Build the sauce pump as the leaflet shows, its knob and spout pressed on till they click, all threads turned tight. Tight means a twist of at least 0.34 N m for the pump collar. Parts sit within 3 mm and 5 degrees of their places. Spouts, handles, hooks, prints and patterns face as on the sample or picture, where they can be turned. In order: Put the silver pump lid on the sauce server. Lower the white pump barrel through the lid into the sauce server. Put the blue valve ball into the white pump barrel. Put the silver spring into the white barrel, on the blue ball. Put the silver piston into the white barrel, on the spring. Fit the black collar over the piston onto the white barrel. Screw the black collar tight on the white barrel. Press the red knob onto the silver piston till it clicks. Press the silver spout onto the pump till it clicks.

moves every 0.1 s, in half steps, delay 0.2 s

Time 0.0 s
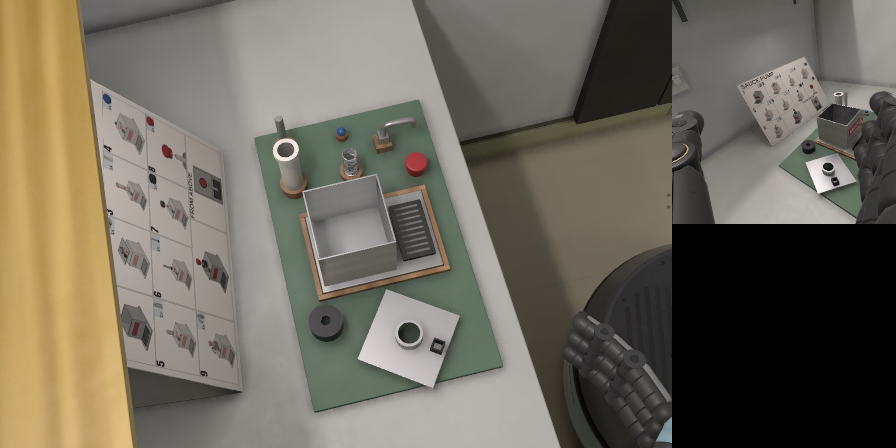C565 R539734302416509554554525580152t500408676i530590678m500590678r470590678e641627300

hold
R500496502
R500486502e500486500
R500472500e500472498
R500460500e500460498
R500450500e501452504
R500442502e502448510
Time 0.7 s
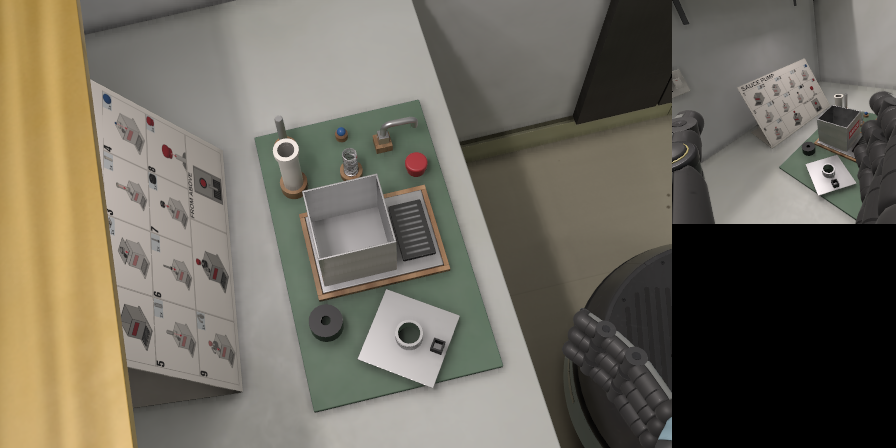C565 R539731302416509554554525580152t500408676i530590678m500590678r470590678e641624300

R500448502e501450506
R500456502e500456500
R500458500e500458498
R500456500e500458500
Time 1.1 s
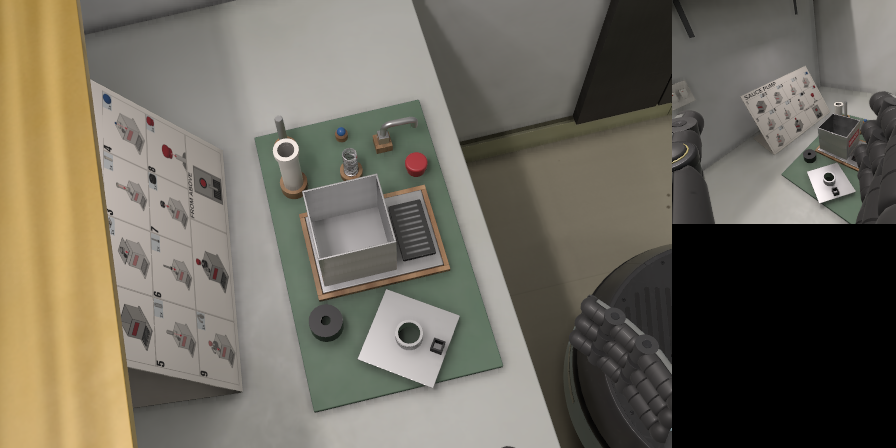C565 R539721303416509554554525580152t500408676i530590678m500590678r470590678e642614302

R500456500e500458500
R500458500e500458500
R500460500e500458498
R500458502e500458498
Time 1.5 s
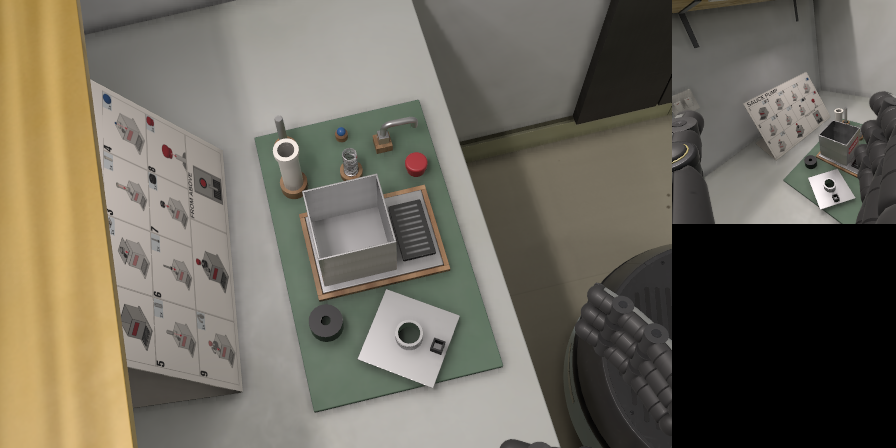C565 R539712302416509554554525580152t500408676i530590678m500590678r470590678e642605302

R500456502e500456498
R500454502e500456500
R500460500e499460496
R500472500e498468488
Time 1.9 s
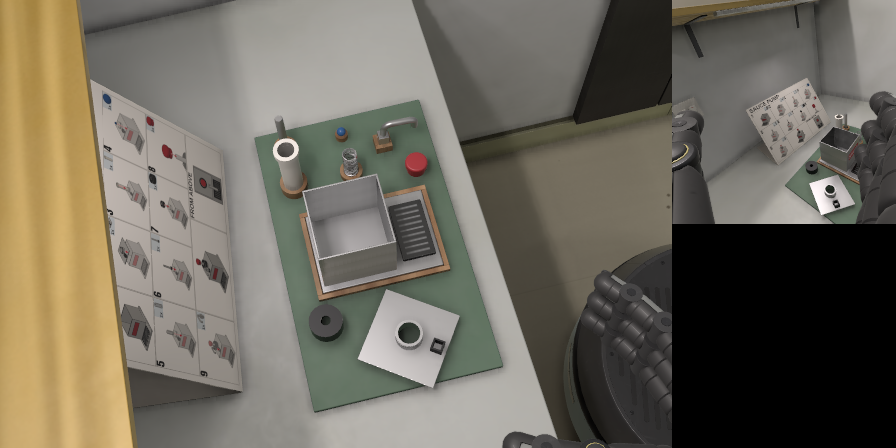C565 R539703302416509554554525580152t500408676i530590678m500590678r470590678e642597301

R500486500e498482490
hold
hold
hold
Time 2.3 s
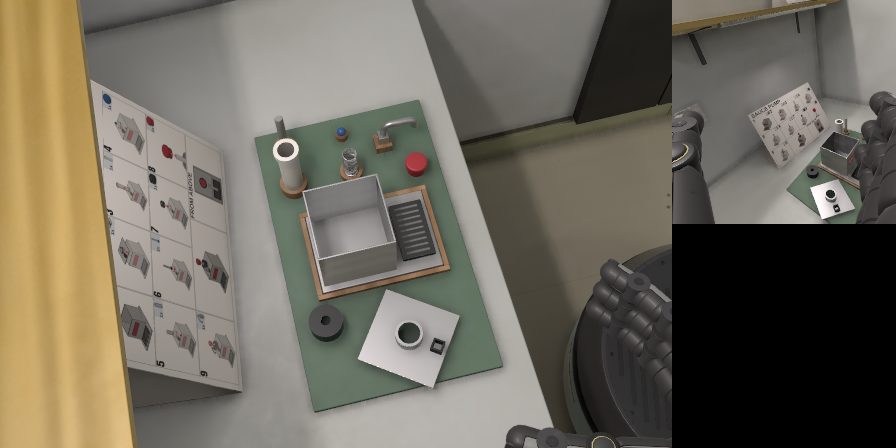C565 R539697302416509554554525580152t500408676i530590678m500590678r470590678e641590300

hold
R496506509494502501500
R492518520484506501500
R485534540470514502500
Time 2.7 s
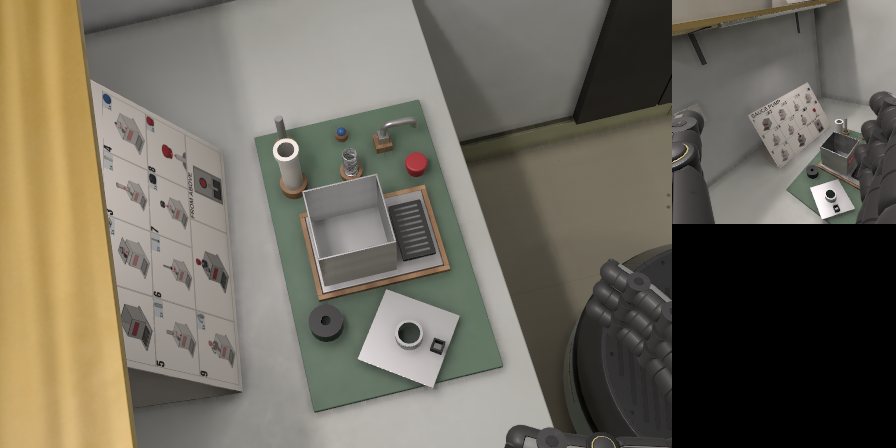C565 R539697302416509554554525580152t500408676i530590678m500590678r470590678e641590300

R480550555458520502500
R477564568446528506500
R478572574436534508500
R482576575433540511500
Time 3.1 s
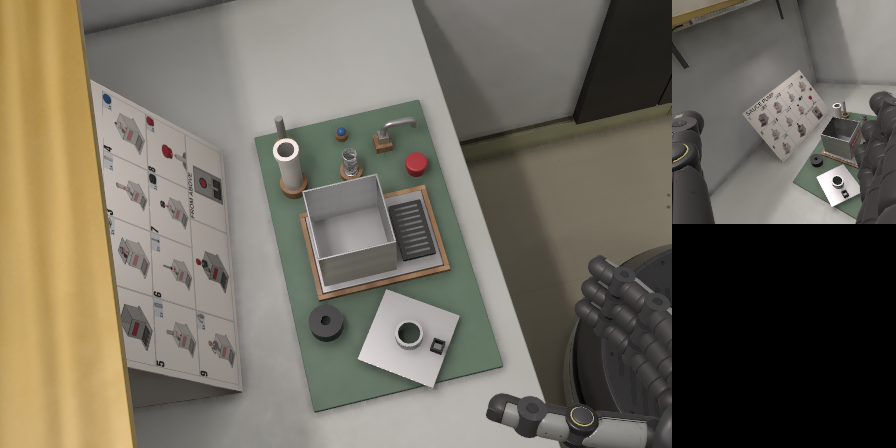C565 R536704309421518558560540569152t500408676i530590678m500590678r470590678e637590301

R486578576429546514500
R492578573430550516500
R495574566430554518500
R497570560432558519500
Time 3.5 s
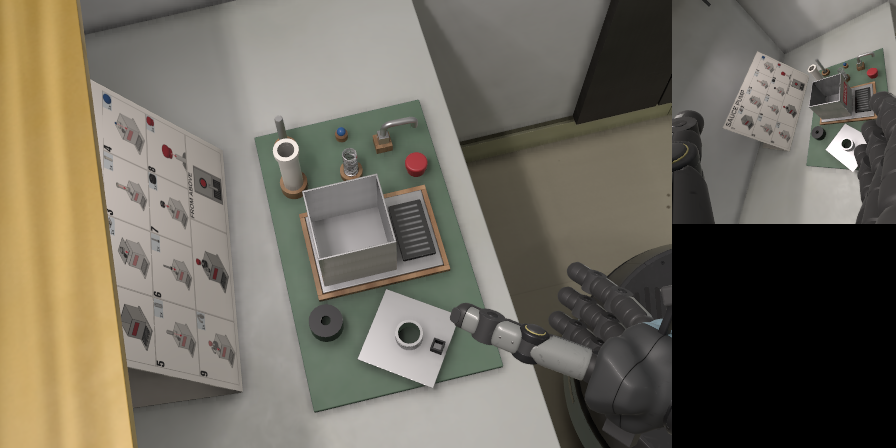C565 R532720325435540565568569525152t500408676i530590678m500590678r470590678e627591304

R499564555435560521500e460496526
R499560549437562522500
R500554543439566524500
R499550539443568523500
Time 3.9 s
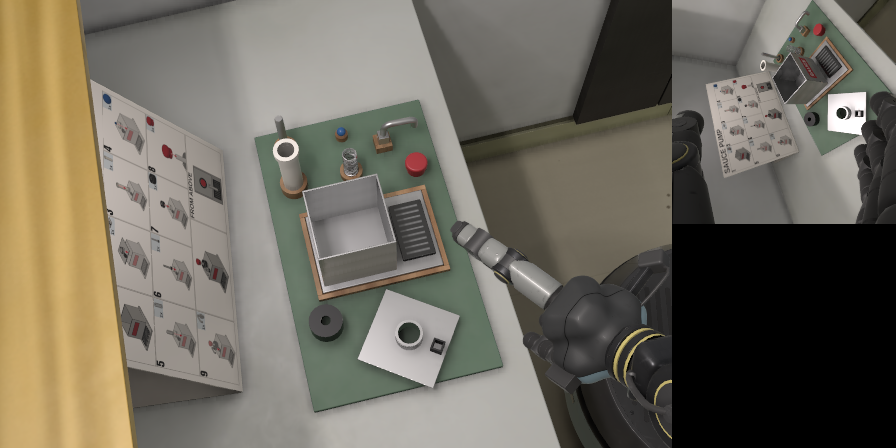C565 R532736338453563562554576463152t500408676i530590678m500590678r470590678e618591309

R497544535445568523500
R496540529447570522500
R493534526447570523500
R490530524449572522500
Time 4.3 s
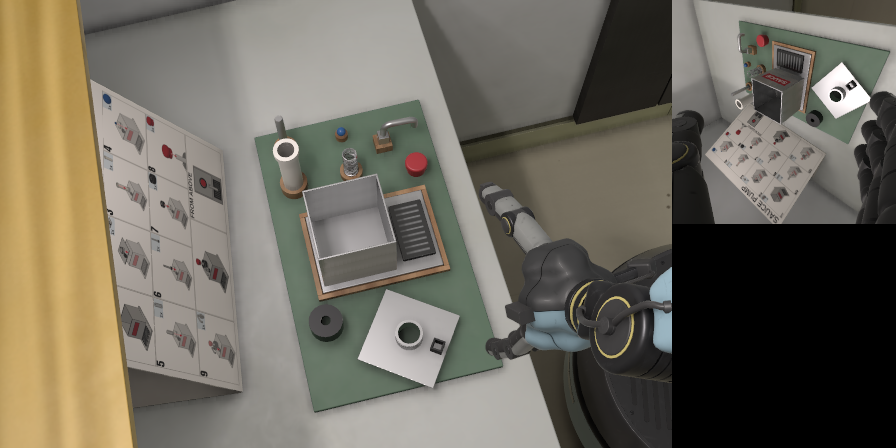C565 R532747345468580551511557419152t500408676i530590678m500590678r470590678e610591314

R489526525451574522500
R484522523453576521500
R480516522453574519500
R476510521455572519500
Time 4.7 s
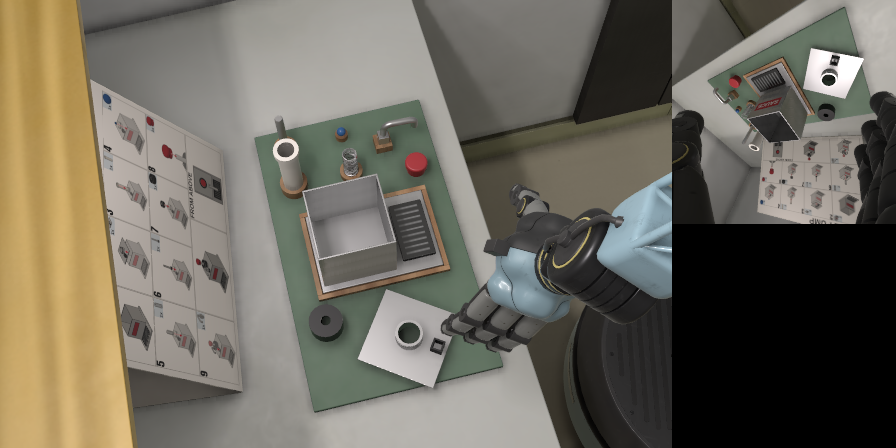C565 R530754350476591535458523412152t500408676i530590678m500590678r470590678e602589323

R474506523459570518500
R476502521462566515500
R475498519464560513500
R474496521466556513500
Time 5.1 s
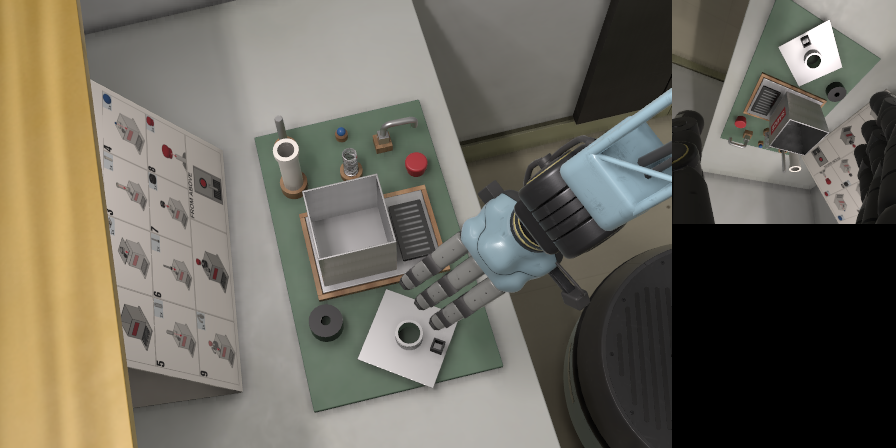C565 R525757354476596518418490444152t500408676i530590678m500590678r470590678e594587337

R474494523468554512500
R474492521469552510500
R474490521469548510500
R474490523471546510500
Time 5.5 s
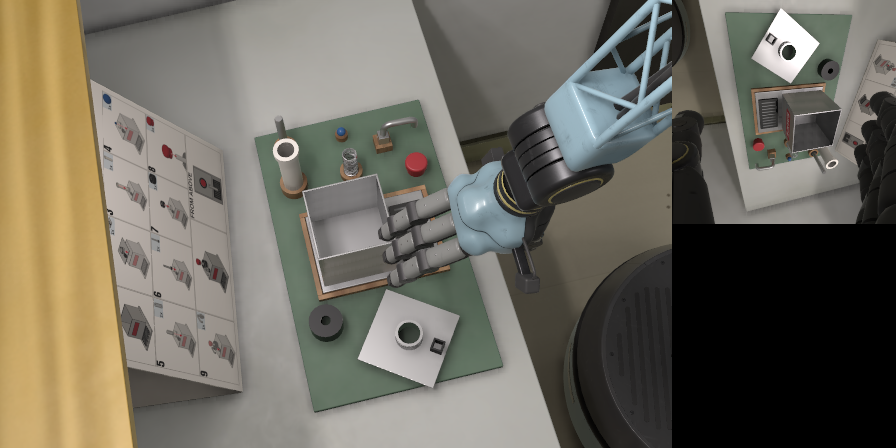C565 R519756358472596505405473487152t500408676i530590678m500590678r470590678e589586353

R476488525473544509500
R476488525473544509500
R475486527471544510500
R474484532471544510500e502500585
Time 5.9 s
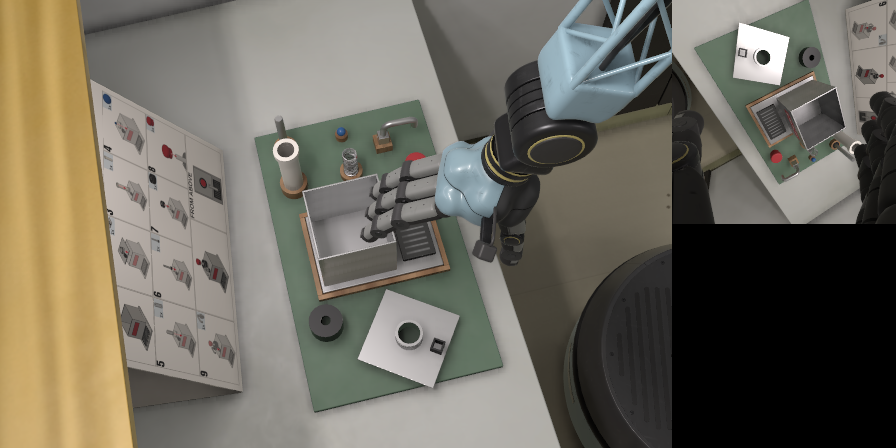C565 R514754363466594497409468526152t500408676i530590678m500590678r470590678e587584369

R474482534471544510500e505502577
R474482532472544512500e506502572
R471480538468548512500e509504576
R468476547466552513500e512504573
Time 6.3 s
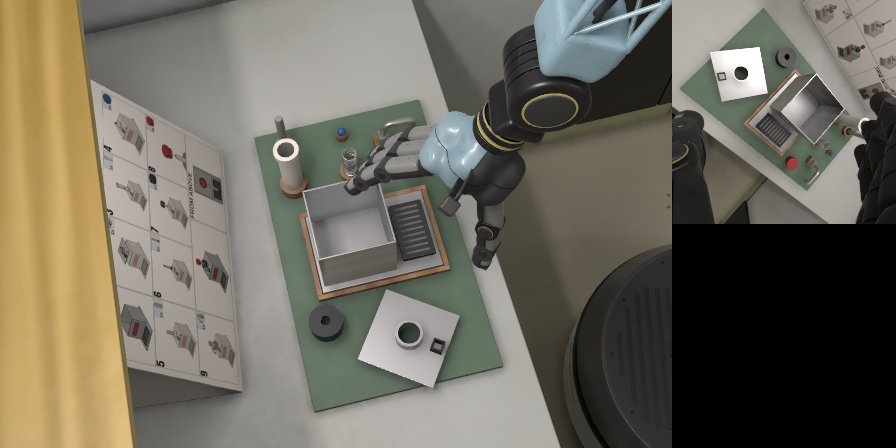C565 R508751369458590491425470559152t500408676i530590678m500590678r470590678e587584385

R468472553464554513500e516502570
R468468557462554514500e517502564
R472470554464550513500e518502560
R478478543471538510500e514504548
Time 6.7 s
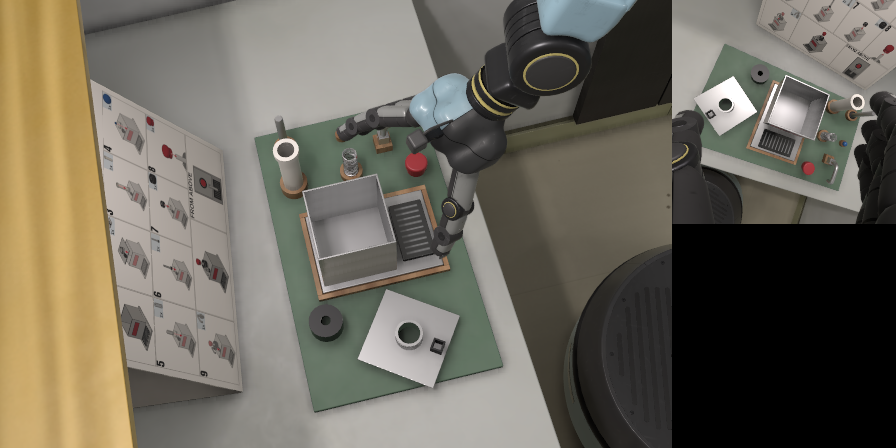C565 R502746378446584489454483587152t500408676i530590678m500590678r470590678e590585399

R487488527483522507500e508504533
R494494509493508503500e503502516
Re501500506
hold
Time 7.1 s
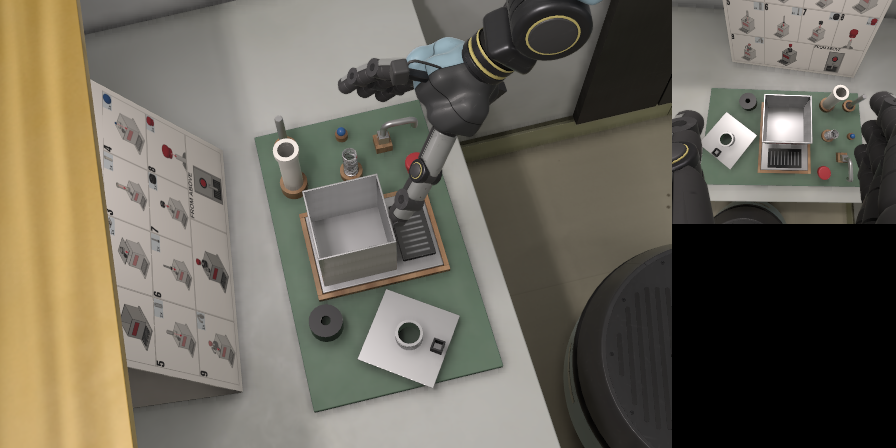C565 R497741387437577488481499598152t500408676i530590678m500590678r470590678e593585409

hold
Ri500501499r500501499
Ri500509496r500509496
Ri500517491r500517491
